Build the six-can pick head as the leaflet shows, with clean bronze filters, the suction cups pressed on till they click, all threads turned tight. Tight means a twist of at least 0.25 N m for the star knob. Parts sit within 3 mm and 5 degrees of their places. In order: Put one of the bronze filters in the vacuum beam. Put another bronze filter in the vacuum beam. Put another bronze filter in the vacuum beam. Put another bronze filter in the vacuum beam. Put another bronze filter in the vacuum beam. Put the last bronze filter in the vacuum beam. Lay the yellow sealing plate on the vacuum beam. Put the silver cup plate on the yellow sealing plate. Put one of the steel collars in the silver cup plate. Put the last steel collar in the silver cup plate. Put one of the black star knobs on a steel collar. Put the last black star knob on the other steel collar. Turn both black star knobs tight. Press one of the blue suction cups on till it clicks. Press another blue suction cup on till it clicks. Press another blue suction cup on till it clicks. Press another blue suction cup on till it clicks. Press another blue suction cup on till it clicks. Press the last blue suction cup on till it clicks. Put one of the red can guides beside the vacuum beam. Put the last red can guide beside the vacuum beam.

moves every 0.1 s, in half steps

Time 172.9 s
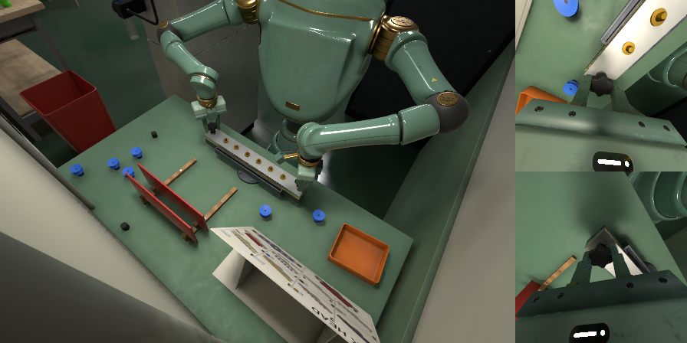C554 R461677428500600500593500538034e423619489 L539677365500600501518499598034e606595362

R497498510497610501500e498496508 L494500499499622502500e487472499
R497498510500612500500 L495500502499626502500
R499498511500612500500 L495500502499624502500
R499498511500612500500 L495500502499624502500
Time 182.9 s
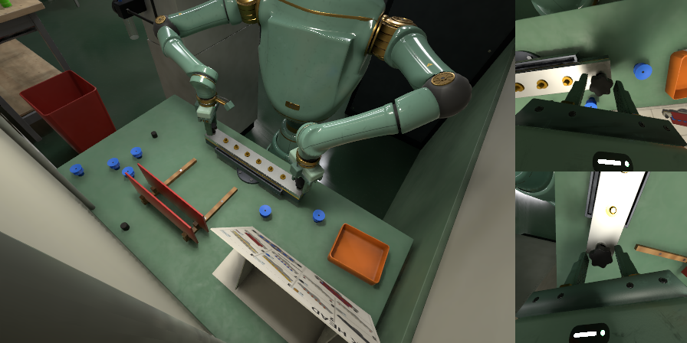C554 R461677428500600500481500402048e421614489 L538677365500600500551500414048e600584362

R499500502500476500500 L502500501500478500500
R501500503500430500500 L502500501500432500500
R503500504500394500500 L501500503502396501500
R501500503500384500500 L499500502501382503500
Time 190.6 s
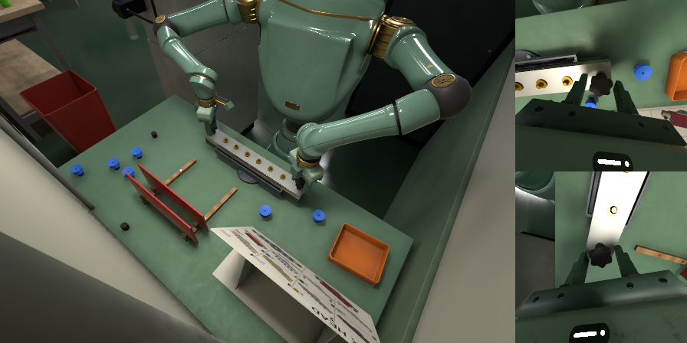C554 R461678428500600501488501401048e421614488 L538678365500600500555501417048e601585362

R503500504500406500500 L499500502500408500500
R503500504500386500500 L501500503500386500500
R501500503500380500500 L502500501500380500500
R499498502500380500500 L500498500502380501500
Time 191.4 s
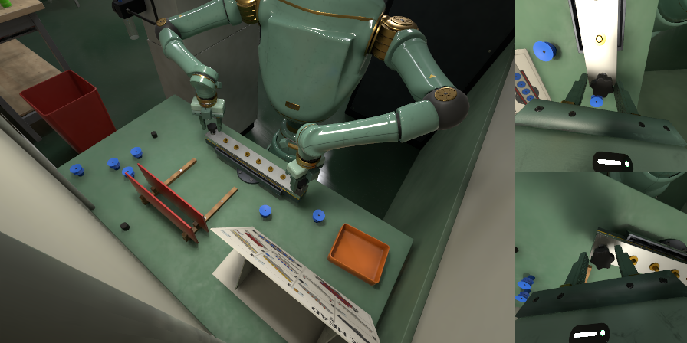C554 R461678429500600500600500500048e422616490 L538678365500600500576500565048e604593362

R502500501500380500500 L501498503500380500500
R500500500500380500500 L502500501500380500500
R500500500502380501500 L500500500499380502500
R500500500502380501500 L500500500499380502500
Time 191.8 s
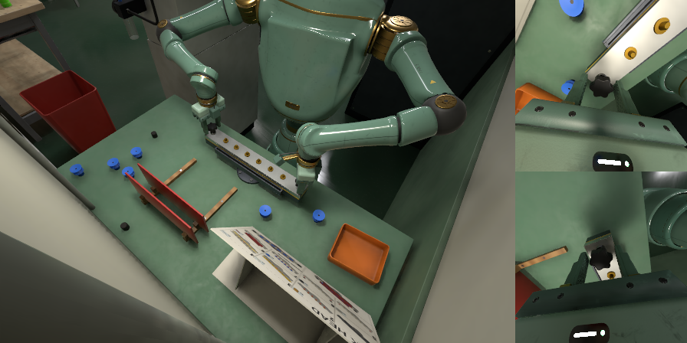C554 R461678429500600500564500577048e422618490 L538678365499600500499500600048e606598362

R500498500502378501500e504516505 L502500501502378501500
R499498502500380500500 L502500501502380501500
R502500501500380500500 L499500502500380500500
R500500500502380501500 L499500502500380500500
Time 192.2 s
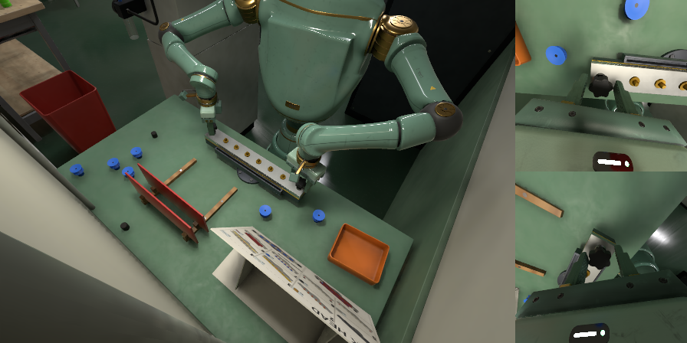C554 R461678429500600500482500598048e423621491 L538678365499600500423500563048e608603362

R500500500502380501500 L500500500502380501500
R500500500500380500500 L500498500502382501500
R501498503500380500500 L500498500500380500500
R501498503500380500500 L502500501500380500500
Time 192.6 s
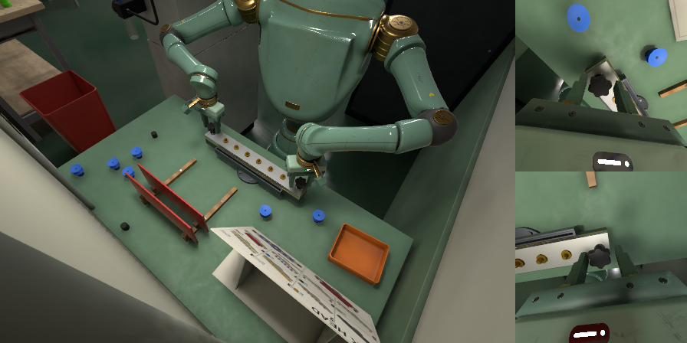C554 R461678429500600500413500549048e424623491 L538678365499600500402499481048e609609363

R500500500500380500500 L502500501500380500500
R500500500502382501500 L502500501503382499500
R500500500502388501500e506516501 L499500502503388499500e500520504
R502500501500428500500 L499500502500430500500
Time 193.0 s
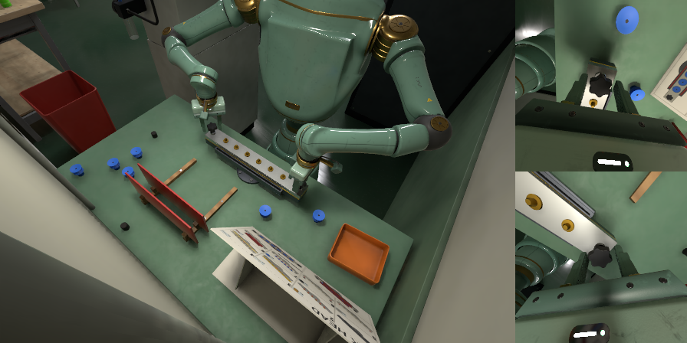C554 R461678429500600500404500471048e425625492 L538678365499600500446500416048e610614365

L499498502500472500500
hold
L502500501500500500500
hold
R500498500500500500460 L500500500500500500460
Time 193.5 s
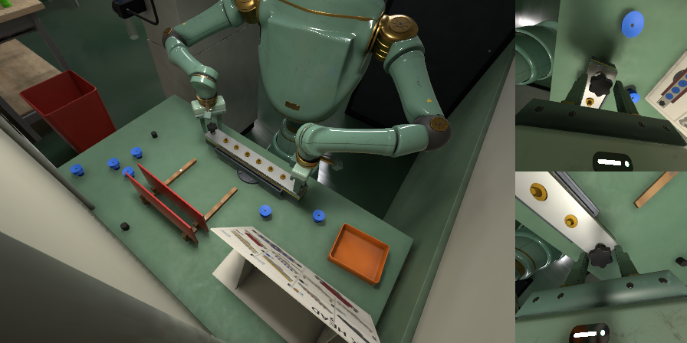C554 R461678429500600500406500466048e425626492 L538678365499600500450500413048e610615365

R500498500500500500460 L500500500500500500460
R500500500500500500463 L500500500500500500460
L499498497499500502490
R500500500500508500500 L499498497497508501490
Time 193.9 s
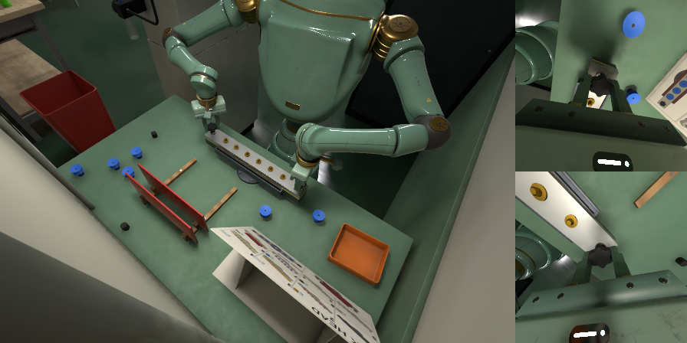C554 R461678429500600500406500466034e425626492 L538678365500600501450500413034e610615365

R500500500500548500500 L499498497497550501490
R500500500500592500500 L499500497497594501500
R500500500498616499500 L499500497497614501500
R497500501498620499500 L499500497497620501500
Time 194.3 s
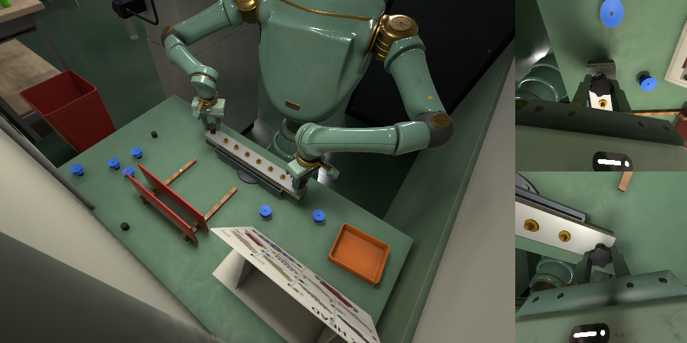C554 R461678429500600500402500520034e424624491 L539678365500600501413500451034e610611364

R497500501497622501500 L499500497497622501500
R497500501497620501500 L499500497497622501500
R496500500498620499500 L497500496497622501500
R495500502498622499500 L497500496496622503500
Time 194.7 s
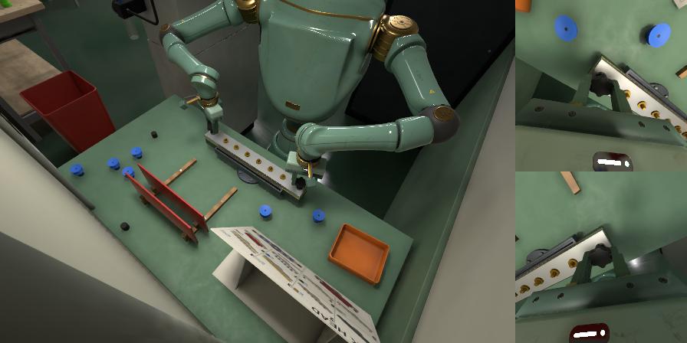C554 R462678429500600500443500582034e424621490 L539678366500600501403500526034e608605363

R495500502498622499500 L497500496498620503500
R494500503497620501500 L497500496499620502500
R494500503497622501500 L497500498499622502500
R493500505497620501500 L497500498499622502500
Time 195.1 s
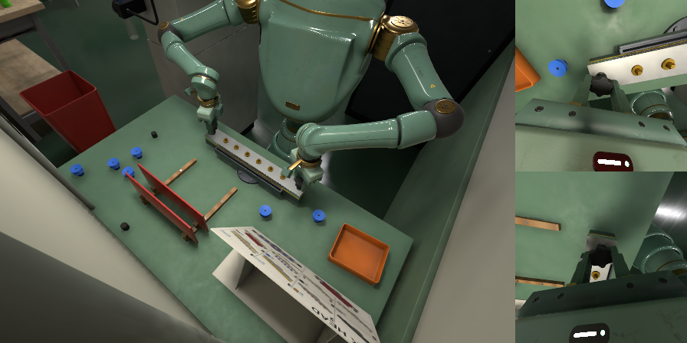C554 R462678428500600500527500596034e423619489 L539678365501600501456500590034e607600362

R494500506497622501500 L497500498499622502500
R493500508497622501500 L497500498499622502500
R495500509497620501500 L497500498499622502500
R495500509499620502500 L496500500499622502500
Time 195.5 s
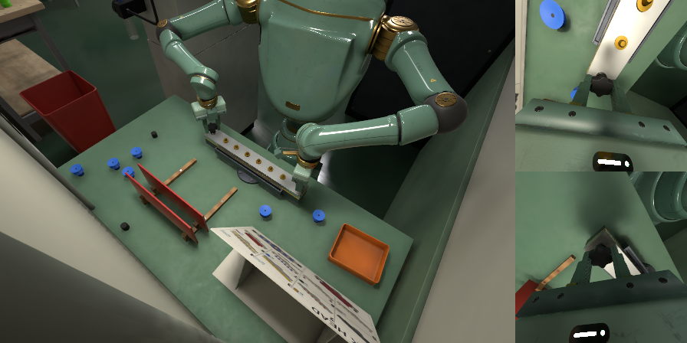C554 R461678428500600500595500530034e422617489 L539678365501600500551500586034e605595362

R497500510500620500500e498496503 L496500500499620502500
R497500510500620500500e500500504 L497500501499620502500
R499500511500620500500e498494503 L497500501499622502500
R500500509500620500500 L497500501499622502500
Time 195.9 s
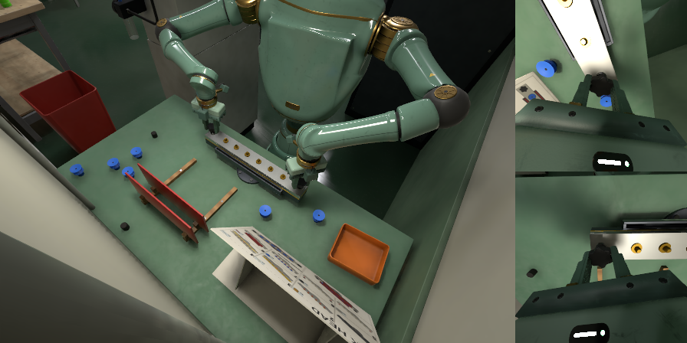C554 R461678428500600500584500446034e422616489 L539678365500600500599500517034e603591362

R500500509500620500500 L497500501499622502500
R501500510500620500500 L497500501499622502500
R502500508498620499500 L499500502499620502500
R502500508498614499500 L499500502499614502500
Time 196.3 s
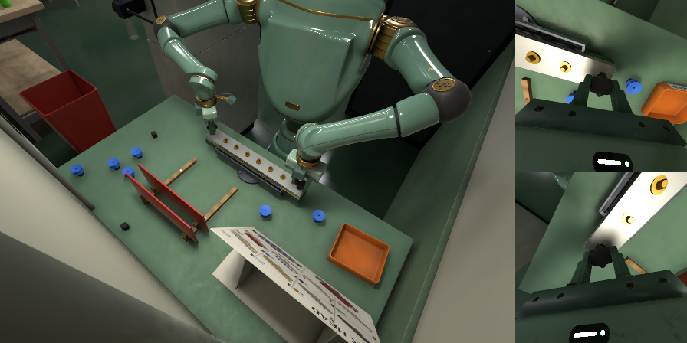C554 R461678428500600500513500401034e421614489 L538678365500600500577500436034e601587362

R502500505497572501500 L499500502500574500500
R502500505497528501500 L500500500500530500500
hold
hold
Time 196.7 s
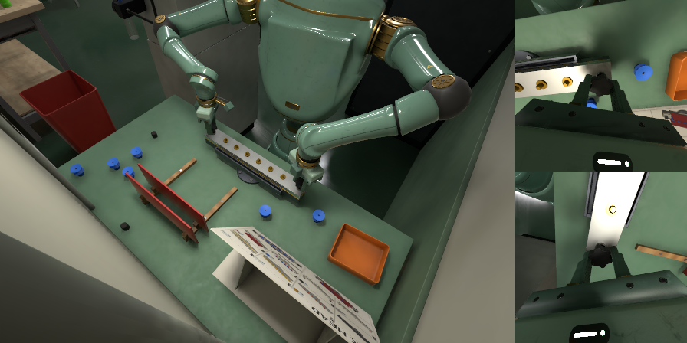C554 R461678428500600500480500402034e421613489 L538678365500600500551500414034e600586362

R502498501500500500500 L502498501500500500500
hold
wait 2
R501498503500500500514 L499498502500500500514
hold
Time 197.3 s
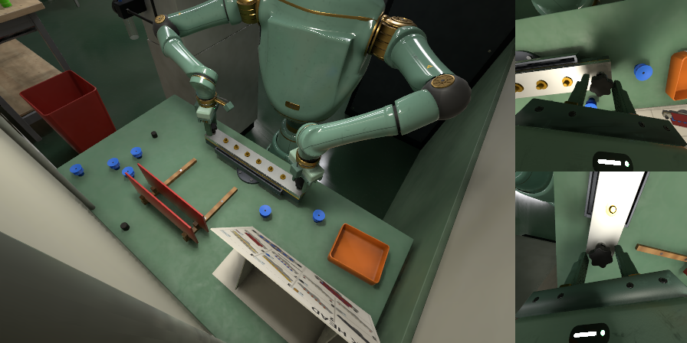C554 R461678429500600501480501402048e421613489 L538678365500600500551500414048e600586362

hold
R500500500 L502500501
R500500500500496500500 L502500501500496500500
R502500501500460500500 L500500500500460500500
R503500504500416500500 L500500500499416502500
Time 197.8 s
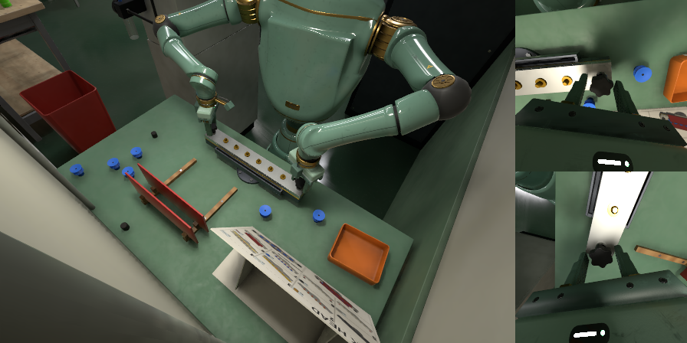C554 R461678428500600500491500400048e421614489 L538678365500600500560500420048e600586362

R501500503500392500500 L500500500501392503500
R501500503500384500500 L502500501502386501500
R500498500502386501500 L500500500502386501500
R500500500502384501500 L500498500500384500500
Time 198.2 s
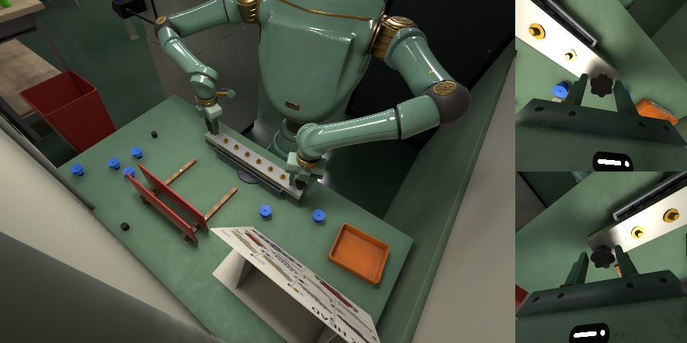C554 R461678429500600500566500425048e422615489 L538678365499600500599501488048e603590362

R500500500502384501500 L500498500500386500500
R502500501500386500500 L500500500500386500500
R502498501500386500500 L502500501502386501500
R499500502502386501500 L502500501502386501500
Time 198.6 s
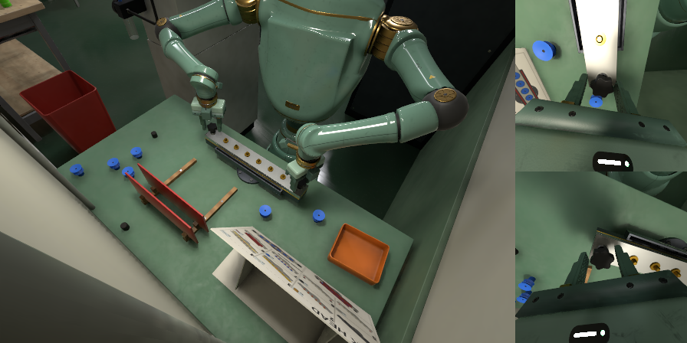C554 R461678429500600500600500498048e422616490 L538678365500600500576500565048e605594362

R500498500502384501500 L502500501500384500500
R502500501502384501500 L500500500500384500500
R502500501502384501500 L499498502500384500500
R500500500502384501500 L499498502500384500500
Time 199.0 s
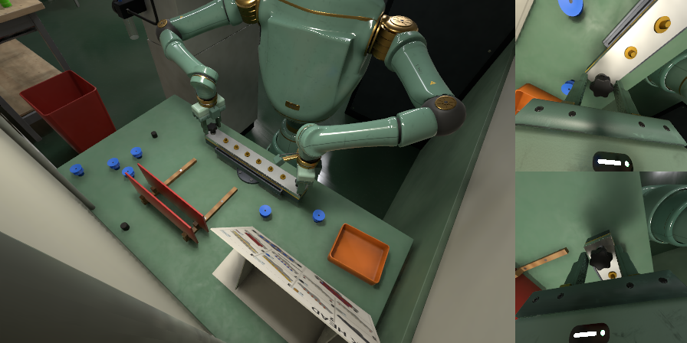C554 R461678429500600500568500573048e422618490 L538678365500600500501500600048e606599362

R500498500500386500500e504514505 L500500500500386500500
R500498500500384500500 L502500501500384500500
R501500503502384501500 L501500503500384500500
R502500501502384501500 L499500502499384502500
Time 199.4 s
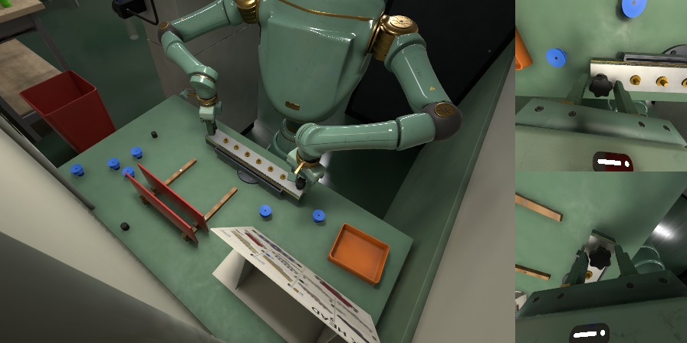C554 R461678429500600500491500600048e423620491 L538678365500600500427500568048e608604363

R500500500500384500500 L500500500499384502500
R500500500500386500500 L500500500502386501500
R499500502500422500500 L500500500502422501500
R500498500500468500500 L502500501500468500500
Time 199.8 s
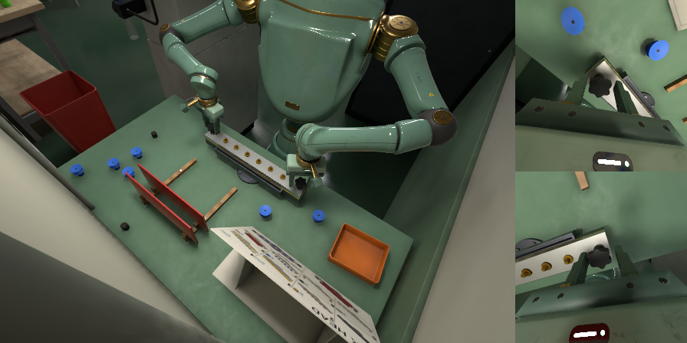C554 R461678429500600500426500567048e424622491 L538678365499600500400499500048e609609363

L502498501
hold
hold
hold
R500500500500500500460 L500500500500500500460
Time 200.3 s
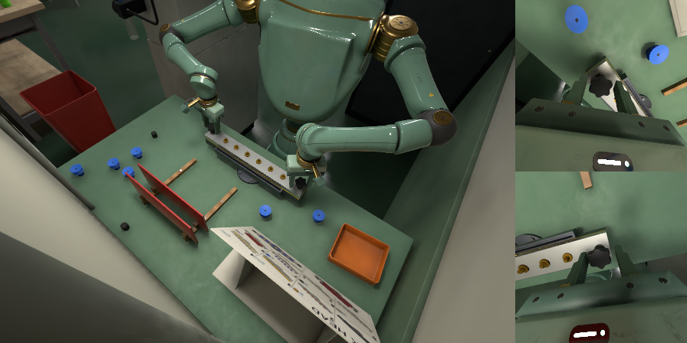C554 R461678429500600500424500566048e424622491 L538678365499600500400499498048e610609363

R500500500500500500460 L500500500500500500460
R499500502500500500462 L500500500500500500460
L497498501500500500490
R498500503499518502500 L497498501500516500490
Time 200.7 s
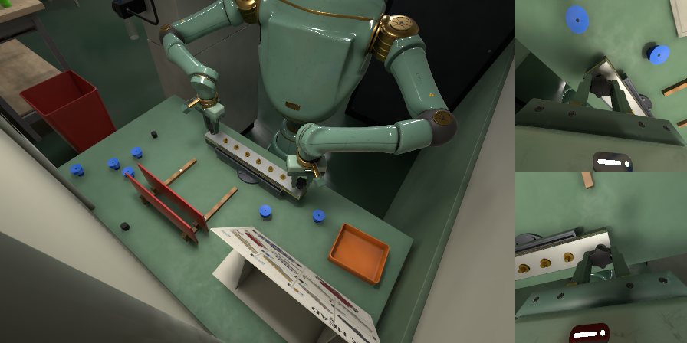C554 R461678428500600500425500566034e424622491 L539678365500600500400500498034e609609363

R498500503499560502500 L497498501500552500490
R498500503500596500500 L499498502500582500500
R496500503500610500500 L499498502500596500500
R495500504500612500500 L499498502498598499500
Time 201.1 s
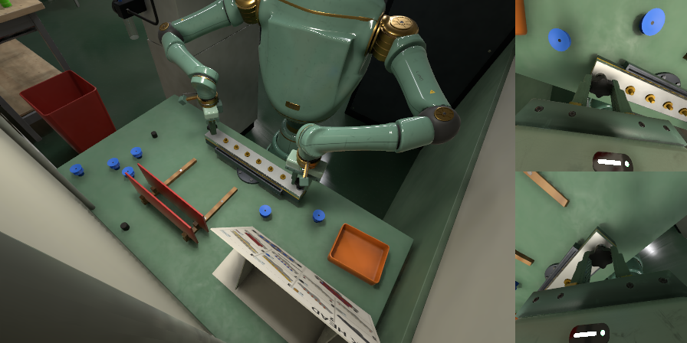C554 R461678428500600500482500598034e423620490 L539678365500600500416500554034e609606363

R495500504497614501500 L500498500497598501500
R495500504497614501500 L500498500497598501500
R497500505497616501500 L500498500497598501500e490472497
R497500505497616501500 L500500500497598501500
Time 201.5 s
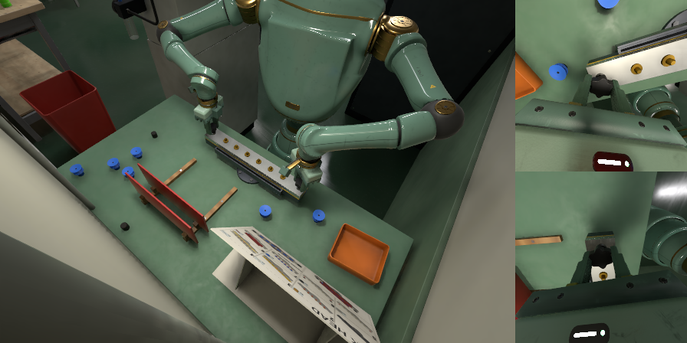C554 R461678428500600500560499580034e423618489 L538678365500600501472499596034e607601362

R497500505497616501500 L500500500497598501500
R496500507497612501500 L500500500497598501500
R496500507499614502500 L500500500497598501500
R496500507499614502500 L501500498497598501500
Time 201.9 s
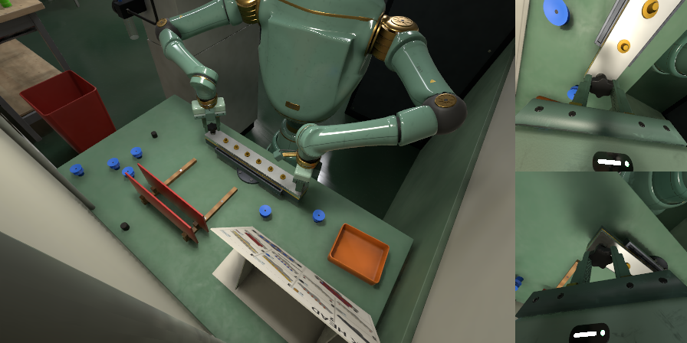C554 R461678428500600500599500512034e422617489 L538678365500600501541499591034e605597362

R498500508499614502500e498498503 L499500497497598501500
R498500508499616502500 L499500497497600501500
R499500506499614502500 L499500497497598501500
R499500506500602500500 L499500497499588502500
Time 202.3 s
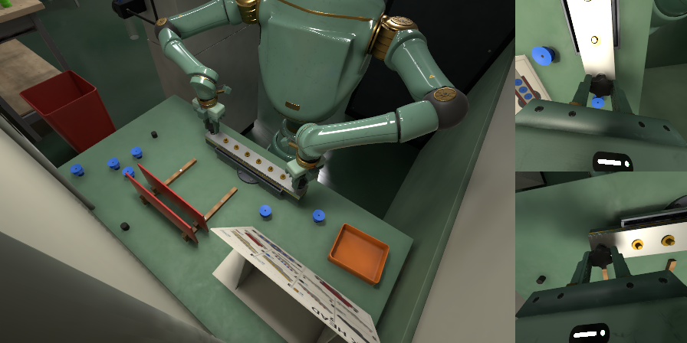C554 R461678428500600500577500437034e422616489 L539678365500600501590499544034e604593362

R499500502500500500500 L499498502500500500500
hold
L499498502
hold
hold
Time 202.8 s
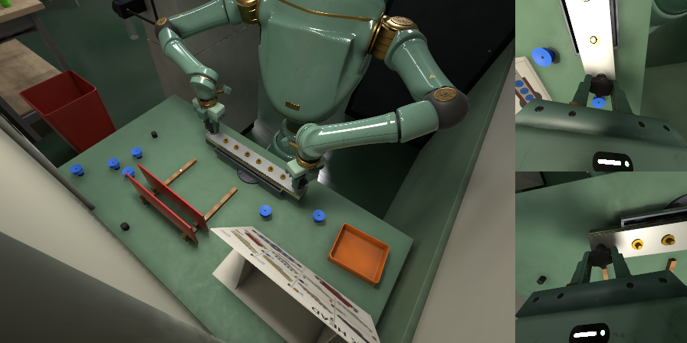C554 R461678428500600500582500443034e422616489 L539678365500600501587500549034e604593362

R499500502500506500500
R499500502500544500500
R499500502500588500500
R499500502498610499500
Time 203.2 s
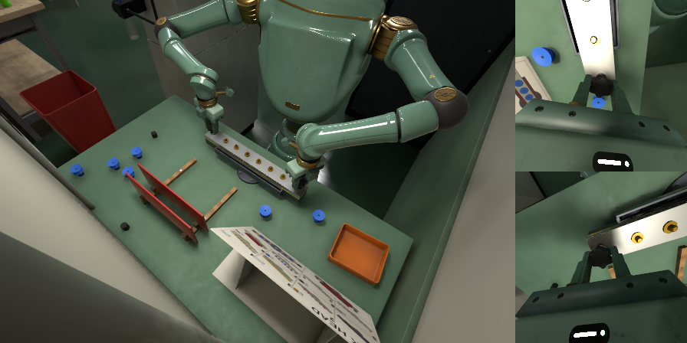C554 R461678428500600500563500422034e422615489 L539678365500600501587500549034e604593362

R500500500500462500500 L499498502500500500500
hold
hold
hold
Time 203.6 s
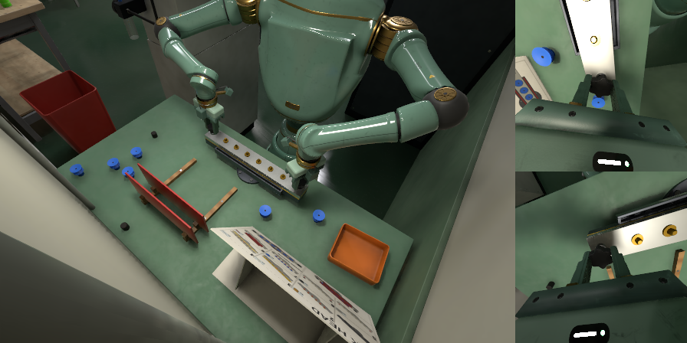C554 R461678428500600500574500433034e422615489 L539678365500600501587499549034e604593362

hold
R499500502500498500522 L499498502500500500522
hold
L500500500
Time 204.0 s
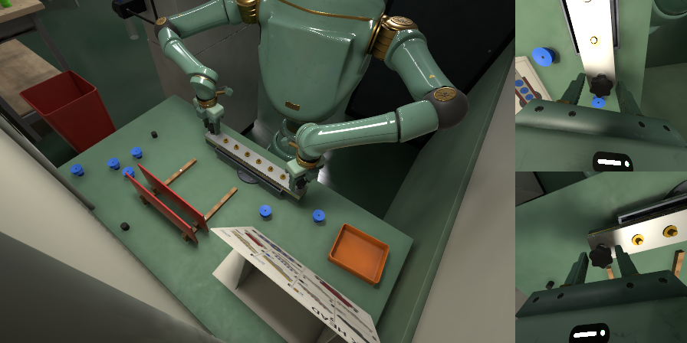C554 R461678428500600500575500433056e422615489 L538678365500600501587499549056e604593362

hold
R502490501 L502490501
R502474501 L502470501
R500456500 L504460497
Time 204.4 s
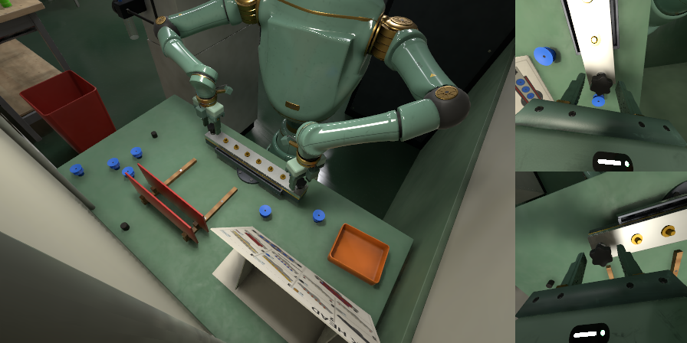C554 R461676428500600500575500434056e421614489 L538675365500600501587500549056e604591362

R496440503 L509460491500496500500
R486438508 L519472478500488500500
R469444515 L530484462500480500500
R451458523 L544494445500472500500
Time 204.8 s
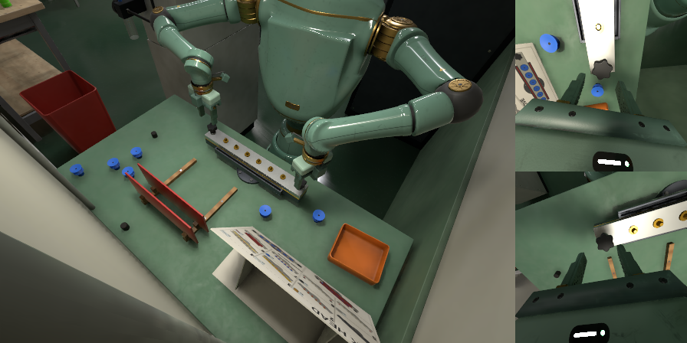C554 R458664430500600500575500434056e420607492 L542669361500600501583500556056e609588362

R438472530 L553498433498466499500
R439482528 L553502433498464499500
R453490522 L545504443500470500500
R472496514 L532514458500478500500
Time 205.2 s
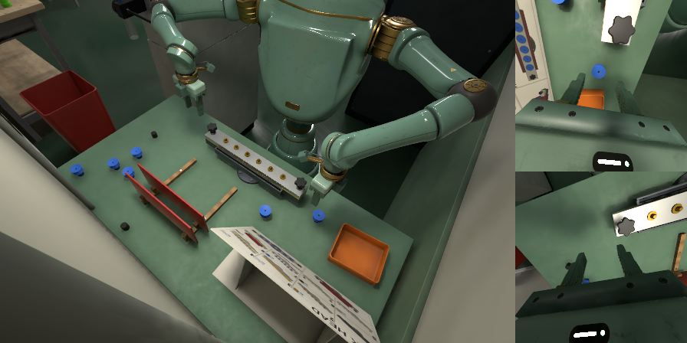C554 R446660435500600500575499434056e419603503 L552670348500600500567500574056e618589363

R487500507 L519528474498488499500
R496500503 L509548489498494499500
L504568497
L500570500
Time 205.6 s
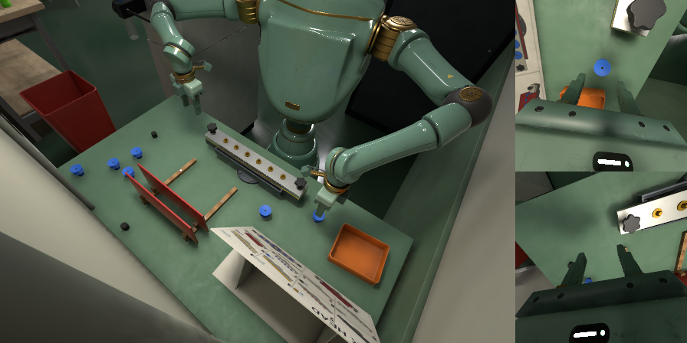C554 R444660436500600500575500434056e419603504 L555679344501600500562499578056e618594363

L500556500
L499536502
hold
hold
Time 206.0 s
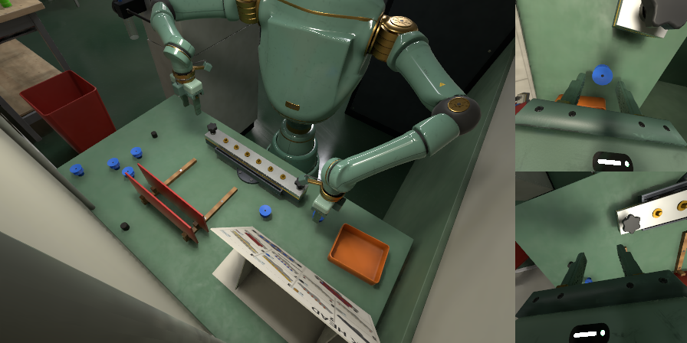C554 R444660436500600500575500434056e419603504 L555688344501600500563500578056e616599363

hold
hold
L500512500
L501526503
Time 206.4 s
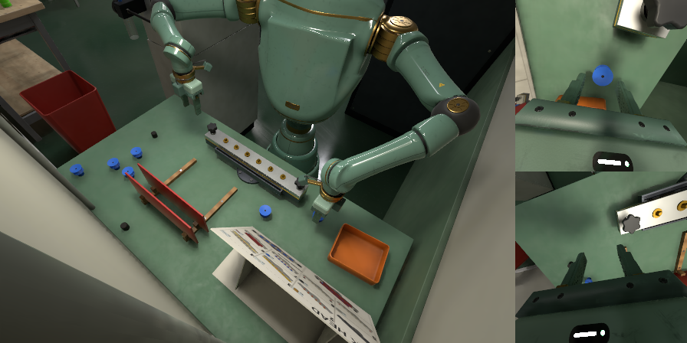C554 R444660436500600500575500434056e419603504 L555690344500600500563500578056e616599363

L500538504
L500542504499500502500
L501536503
L501526503
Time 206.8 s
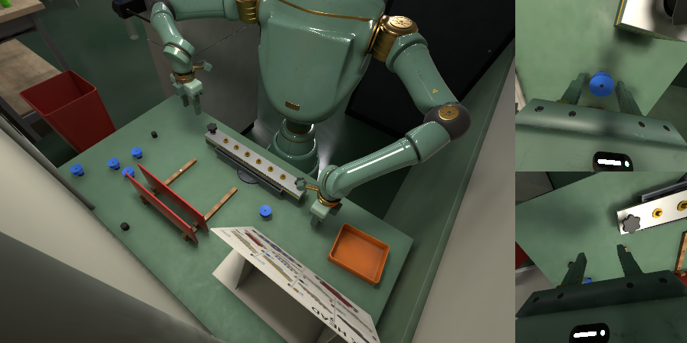C554 R444660436500600500575500434056e419603504 L555698345500600500563500578056e614604363

L501512503
hold
hold
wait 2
L500500500502500501460
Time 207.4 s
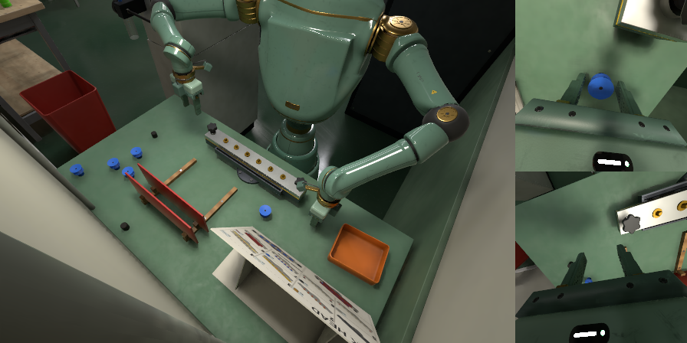C554 R444660436500600500575500434056e419603504 L555699345500600500563501578056e614605363

L500500500502500501460
L500500500500500500463
hold
L500488500
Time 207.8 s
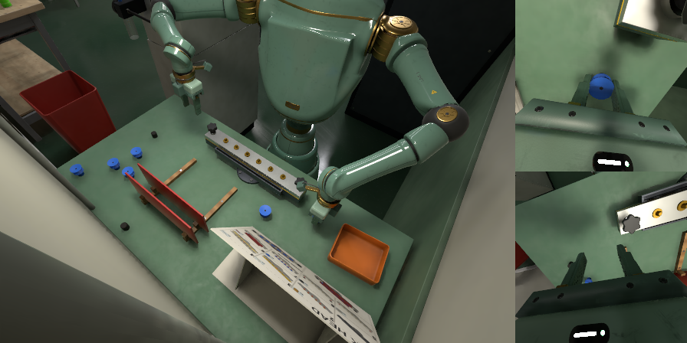C554 R444660436500600500575500434056e419603504 L555699345500600500563500578036e614605363

L500470500
L500442500
L502416501
L502398501
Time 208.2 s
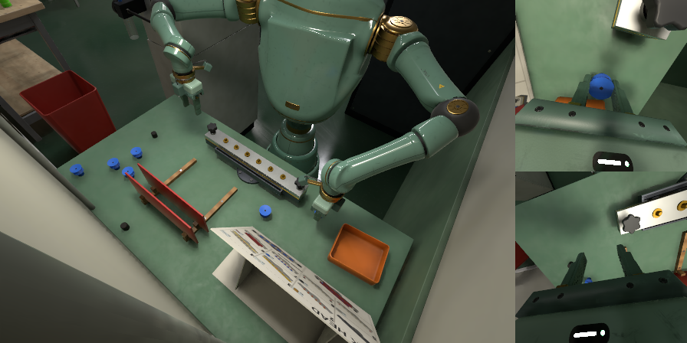C554 R444660436500600500575500434056e419603504 L555687345499600500563501578036e617599363

L502392501
L498394503
L493408508
L483430523
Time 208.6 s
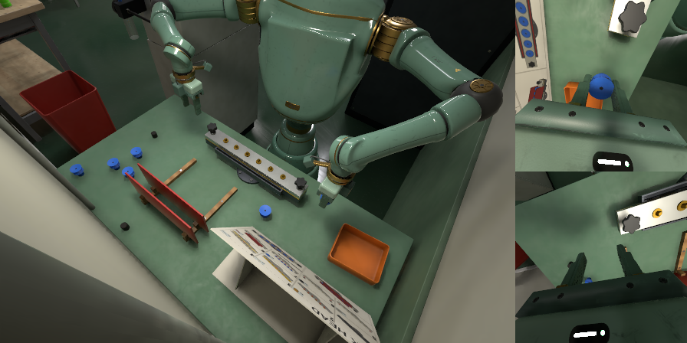C554 R444660436500600500575500434056e419603504 L554666345499600500563501578036e621588364

L466450541
L447468558e462474495
L431484574e440482492
L425500582e430500491
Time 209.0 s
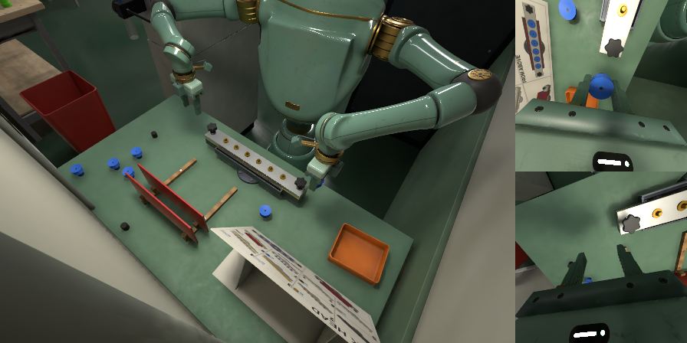C554 R444660436500600500575500434056e419603504 L544659356500600500563500578036e613583363

L427512583e429508492
L437528572e432522494
L450540557e442526497
L468550537e460532498
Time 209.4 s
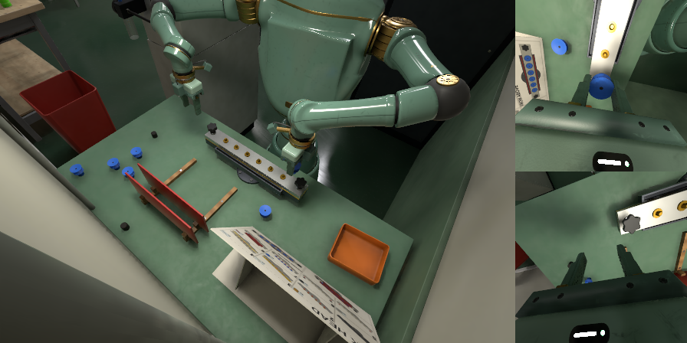C554 R444660436500600500575500434056e419603504 L532663370500600500563500578036e599587362

L483546518
L496534507
L500514500
L502504501
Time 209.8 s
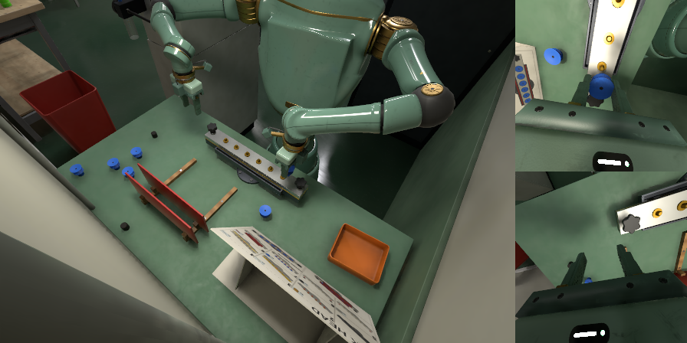C554 R444660435500600500575500434056e419603504 L528671374499600500563500578036e595591362

hold
hold
L499500502
L496504503
L493506505
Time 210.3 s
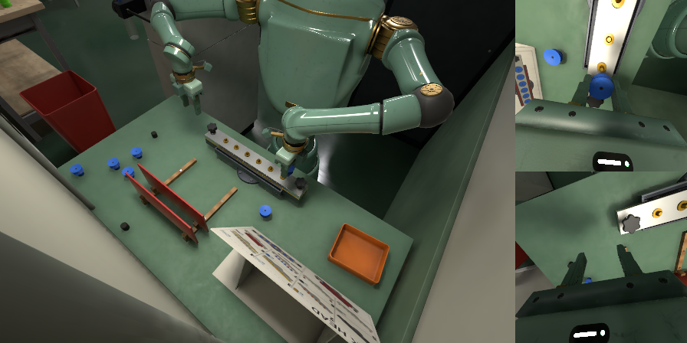C554 R444660436500600500575500434056e419603504 L528672374499600500563500578036e595591362

L493506505
L493506505
L493506505
L493508505
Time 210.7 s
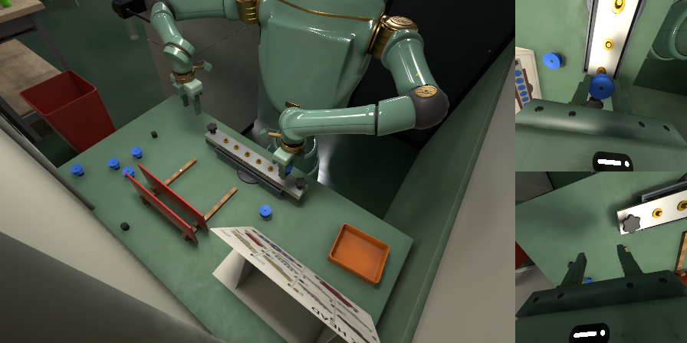C554 R444660436500600500575500434056e419603504 L526674375500600500563500578036e593593362

L495508504
L498510503
L499510502
L500510500
